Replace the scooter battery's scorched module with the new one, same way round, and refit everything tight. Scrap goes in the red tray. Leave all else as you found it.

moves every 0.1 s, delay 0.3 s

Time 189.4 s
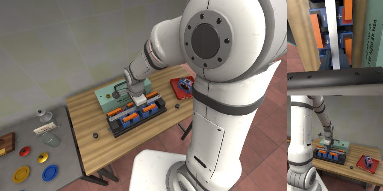C552 R485645338499600499451500587018e519518286 E508553

hold
hold
hold
R500500500501499499500
R500501501502499499500
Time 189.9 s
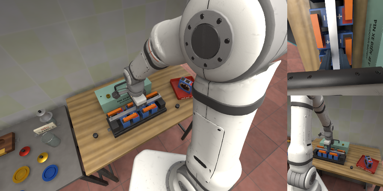C552 R486645338499600499450501587017e519518286 E508553

R501502501
hold
hold
hold
R500502500
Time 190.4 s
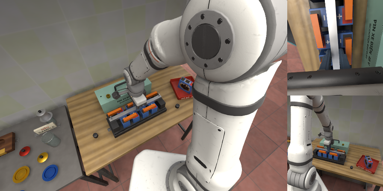C552 R486645338499600500450500587017e519518286 E508553

R499502500
hold
R499501501
R500502502
R501502502501499499500
hold
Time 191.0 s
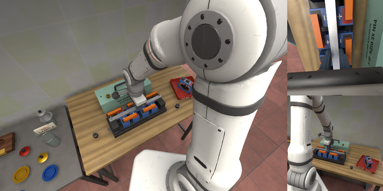C552 R486645338500600500450500587017e519518286 E508553

R501501502
R502502501
R502502500
R501502500
R501502499
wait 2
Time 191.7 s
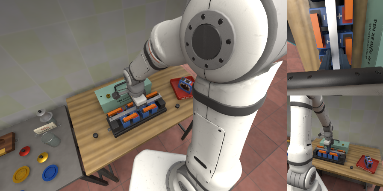C552 R486645338500600500450499587017e519518285 E508553

R499502499
hold
R499502499
R499502500
R499502501
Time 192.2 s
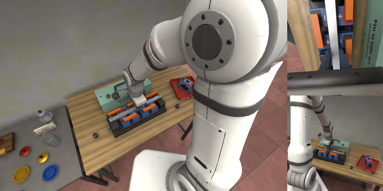C552 R486645338500600501450499587017e519518285 E508553

R499502502
R499502503
hold
R500501504
hold
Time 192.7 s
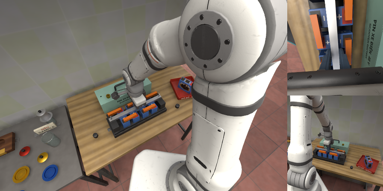C552 R485645338500600501450500587017e519518286 E508553

R500502505
R500502505
R501501504
R501502503
R501502501501500500500
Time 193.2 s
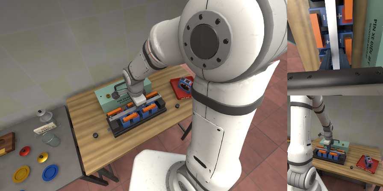C552 R486645339501600500450500587018e519518286 E508553

R501502499
R500502498
R500502497
R499502498500499500500
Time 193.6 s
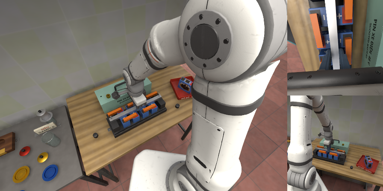C552 R486645338500600500450500587017e519518285 E508553

R500502499500497500500
hold
hold
R501501498
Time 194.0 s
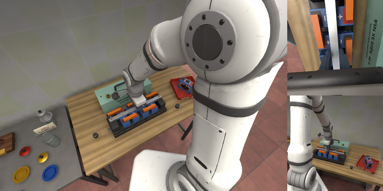C552 R486645338500600501450499587017e519518285 E508553

R502502497
R502502496
R503502495
R502502495499497499500
R503502494
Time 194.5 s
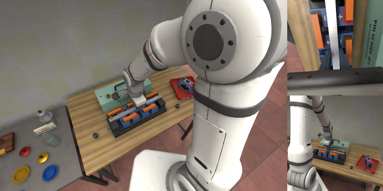C552 R486645338500600501450499587017e520518285 E508553

R502502495499498499500
R501502497500499499500
R501503498500501499500
R500502499
R500501501500502499500
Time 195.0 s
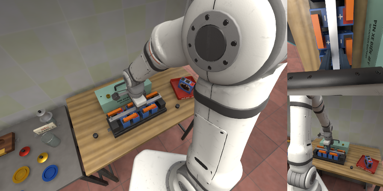C552 R486645337500600502450498587018e520518284 E508553

R500500502501500499500
R500499502501498499500
R500500501500496499500
R500501501500495499500
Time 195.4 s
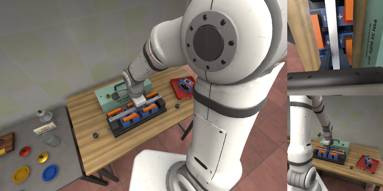C552 R486645338500600502451499587018e519518285 E508553

R499501501
R498501500
R498502500501496500500
R498502500
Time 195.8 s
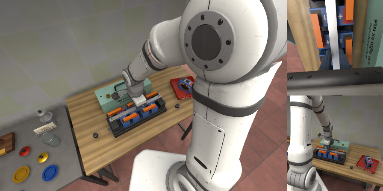C552 R486645338501600501449500586018e519518285 E508553

R497502499
hold
R496501500
R494501499
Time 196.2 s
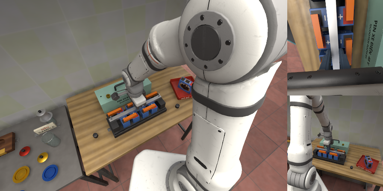C552 R485645338501600501449499586018e519518285 E508553

R496502500501498500500
R499502500501500500500
R499501500501501499500
R501501500500502499500
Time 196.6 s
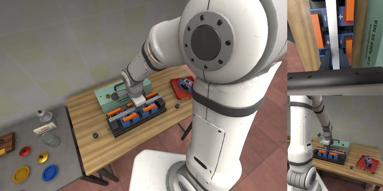C552 R485645338501600502449499586018e518518285 E508553

R502499500
R502498500500500500500
hold
R501500500
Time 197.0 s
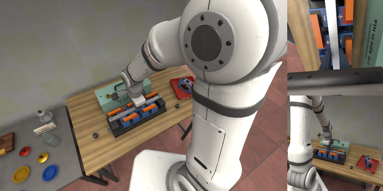C552 R486645338502600502450499587018e519518285 E508553

R501501501
R501502501
hold
R500502500
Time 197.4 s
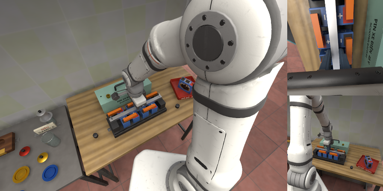C552 R486645338502600502450499587018e519518285 E508553

R500502501
hold
R500502501
R499502502
hold
R499501502
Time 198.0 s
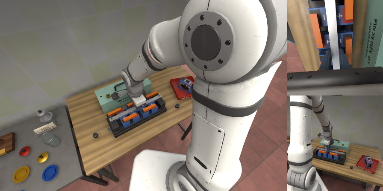C552 R486645338502600502450499587017e519518285 E508553

R499501503
R498502504
R498502506
R499501506
hold
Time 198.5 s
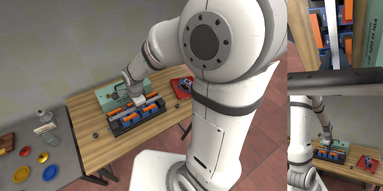C552 R486645339502600501451500587018e519518286 E508553

R500501504
R500501502
R500500500
R500498498
R500498497
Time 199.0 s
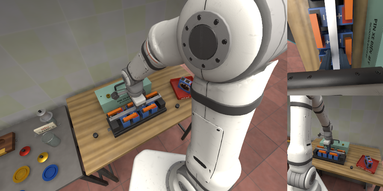C552 R486645339502600501451500587017e519518286 E508553

R500500497
R501502498
R501502498
hold
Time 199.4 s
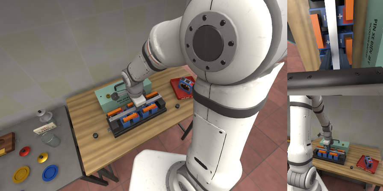C552 R486645338502600502451499587017e519518284 E508553

R500503499
R500502500
R501502500
hold
R502502499
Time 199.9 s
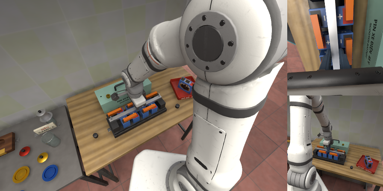C552 R486645338502600502451499587017e519518285 E508553

R502501500
R502502500
R503502499
R504502499
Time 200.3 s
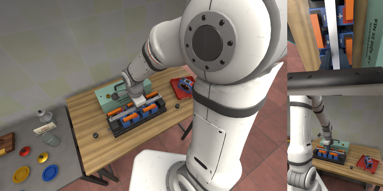C552 R486645338502600502451499587017e519518285 E508553

hold
R506501499
hold
R504499498
R501498498
R499499498
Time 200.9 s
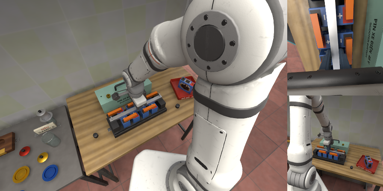C552 R487645338501600503451498587017e520518284 E508553

R498500498
R499502499
hold
hold
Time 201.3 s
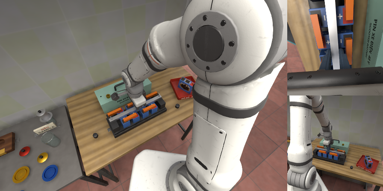C552 R486645338501600502451499587017e519518284 E508553

R500502500
hold
R501502501
hold
R501502500
R500501498
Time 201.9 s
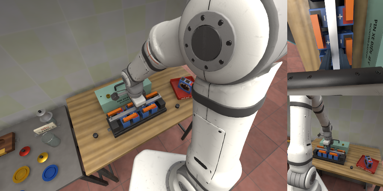C552 R486645338502600502451499587017e519518285 E508553

R500502497
R501502497
R501502497
R501502495
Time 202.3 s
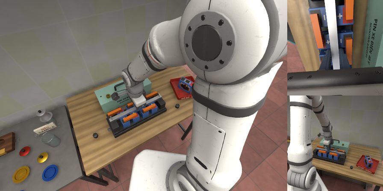C552 R486645338502600502451499587017e519518285 E508553

R502502494
R502502493
R501501494499499499500
R501500495
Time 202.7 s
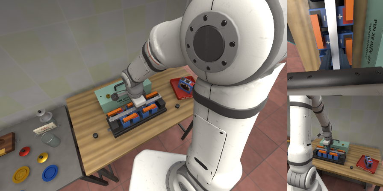C552 R486645337501600503451498587017e520518284 E508553

R501498498
R501499500
R501500501
R500502501500500500500
R500502500
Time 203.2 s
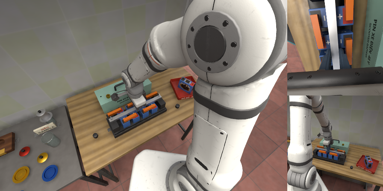C552 R486645338502600503451498587017e520518284 E508553

R500502500500500500500
hold
hold
hold
